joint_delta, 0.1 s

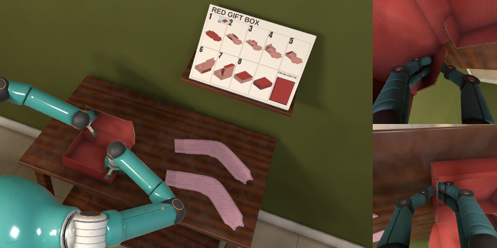R joints 67 52 -46 118 58 -90 -20, 478 -124 47, 24 14 -96, -2 99 14, 0, tips 0 -7 145, 12 7 146, -12 7 146. L joints 119 39 -100 96 59 -80 59, 618 79 129, 61 26 -75, -72 59 -38, 13, tips 0 15 145, 12 -15 146, -12 -15 147. Torso joints 418. Base. Camera -387 -546 1455, 66 12 -74, 32 -94 13

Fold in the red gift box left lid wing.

R500500500501500501500500t500519490i500485493m500481490 L501501500497506501489487t500498499i500500500m500508496 B500500500
